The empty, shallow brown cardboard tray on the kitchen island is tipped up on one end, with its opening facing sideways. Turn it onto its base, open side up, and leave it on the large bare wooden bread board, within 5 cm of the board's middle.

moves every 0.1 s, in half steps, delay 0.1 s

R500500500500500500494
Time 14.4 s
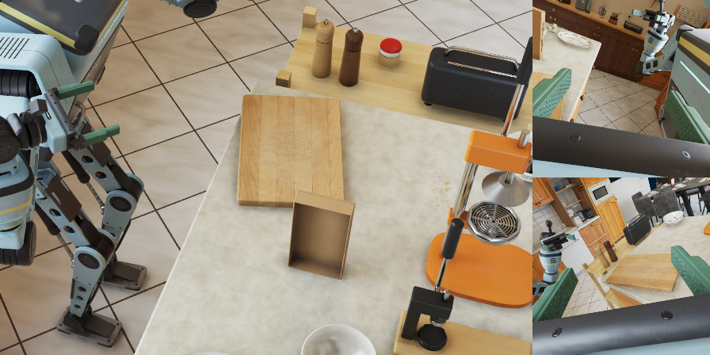C548 R434803566585507552551516415110e381875537 L488817685470507405405487529110e466877759

R514504492504500501500
R534512479510500506489
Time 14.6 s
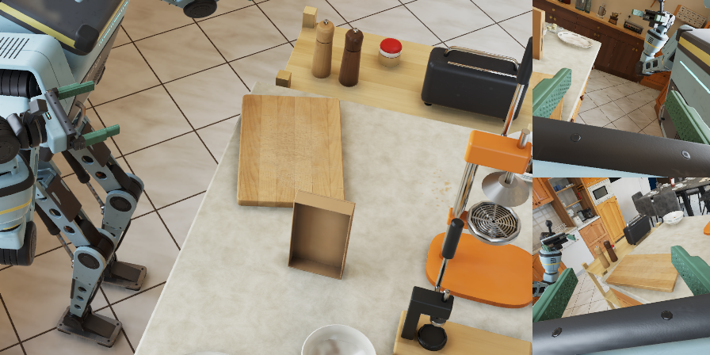C548 R435803565585507552551517415104e381876537 L488817685470507405405487529110e466877759

R557522464519500512500
R574528454526500516494
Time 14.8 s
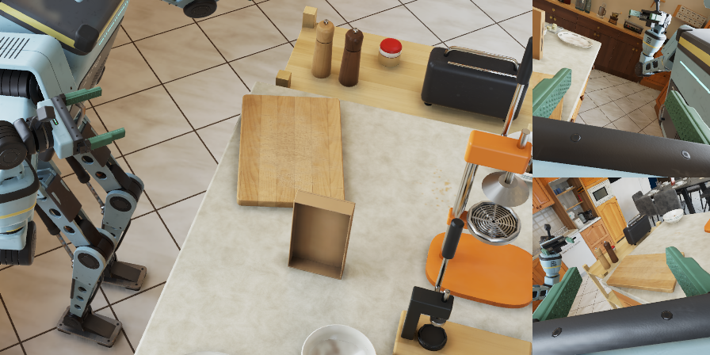C548 R441805562584507553550524417099e381877538 L488817685470507405405487529110e466877759

R582530448528500517500
R585530447528500517495
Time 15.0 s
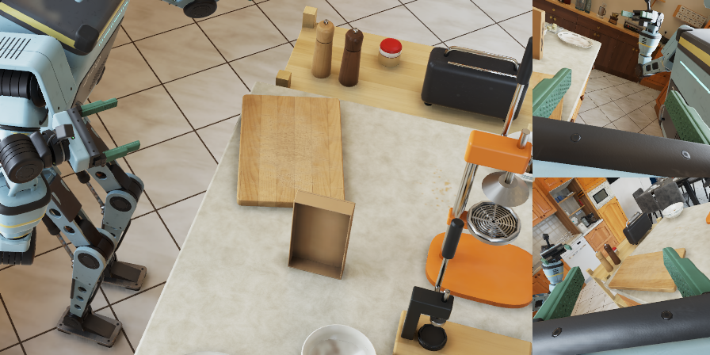C548 R450808556584507554549536420093e382877539 L488817685470507405405487529110e466877759

R587532446528500517500
R587530446530502518494e522492493
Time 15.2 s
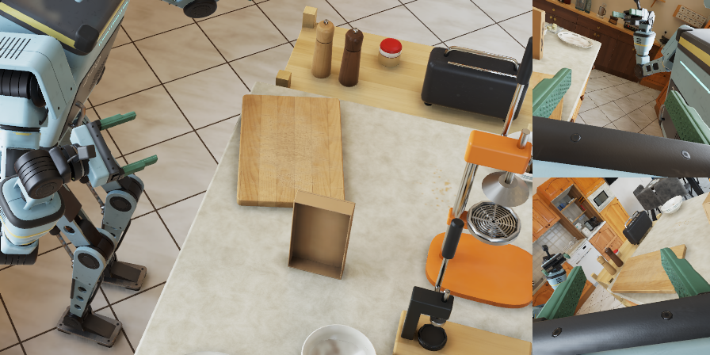C548 R459812551583507555546547425088e383877538 L488817685470507405405487529110e466877759

R587530446530502518500e529490492
R587530448530500518495e532486489
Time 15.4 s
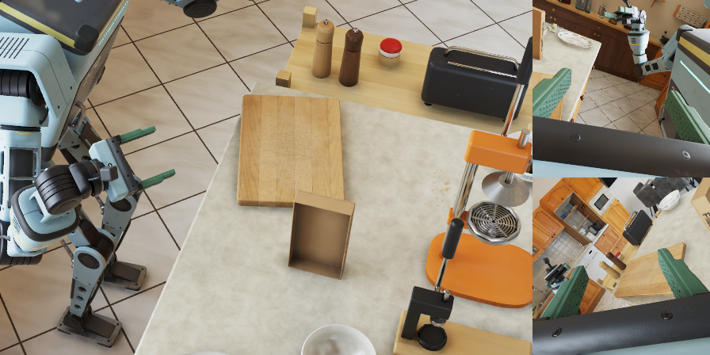C548 R469815545583506556543558431082e386876537 L488817685470507405405487529110e466877759

R589530449530500518500e536482486
R589530449530502518495e541480488
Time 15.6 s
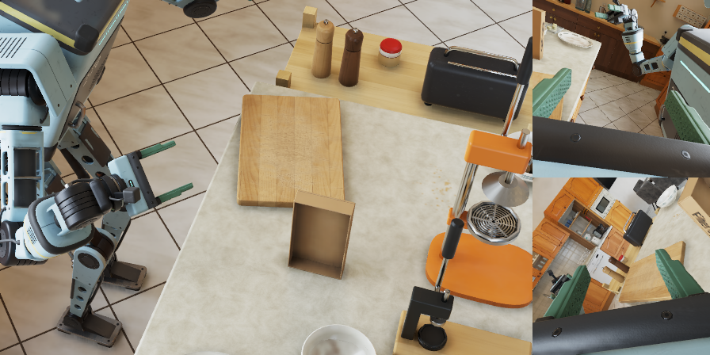C548 R478819539582505557539568438077e390874535 L488817685470507405405487529110e466877759

R588528450530502518500e547478490
R588528450530502518494e555476491
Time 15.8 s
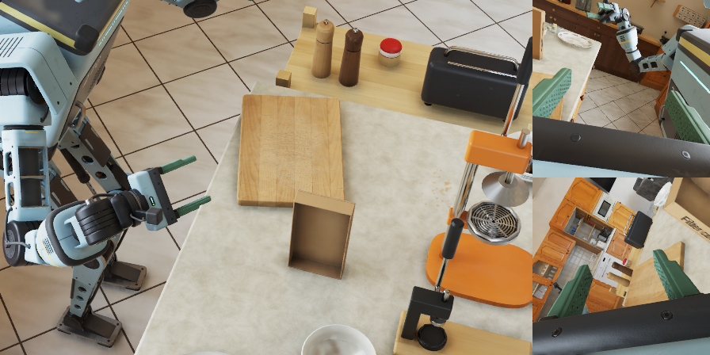C548 R487822534582505557534577446072e395871534 L488817685470507405405487529110e466877759

R590528451531502521500e562474494
R591528454531500521495
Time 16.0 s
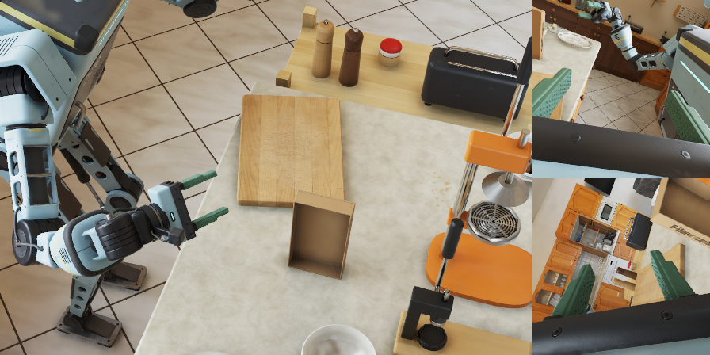C548 R497826529582504558528585455066e402869534 L488817685470507405405487529110e466877759

R592526456531500519500
R591528458531502519494
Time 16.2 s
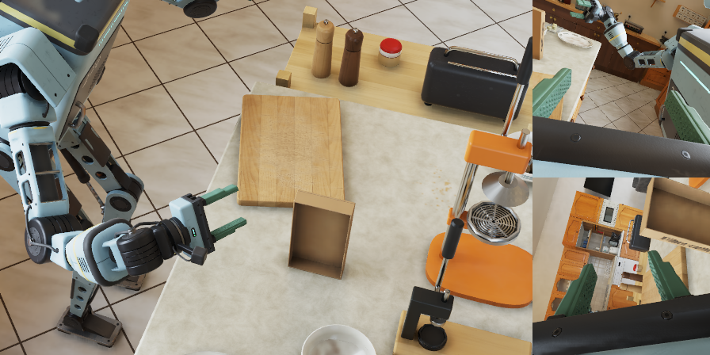C548 R507829524581503559522591465061e409865533 L488817685470507405405487529110e466877759

R588524466531502519500
R588522472531502519495
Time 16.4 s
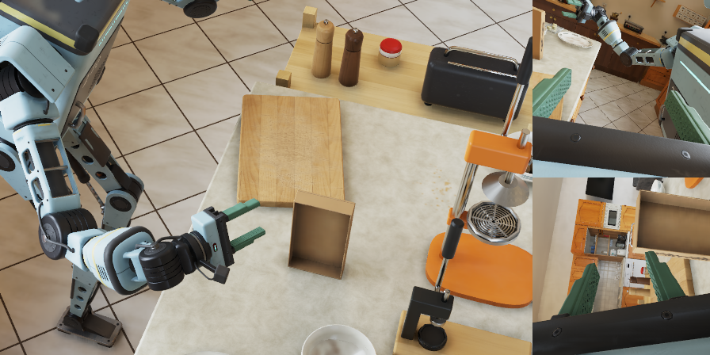C548 R516832520581502559515596476055e417860534 L488817685470507405405487529110e466877759

R583518481530502518500
R575514490526500516494
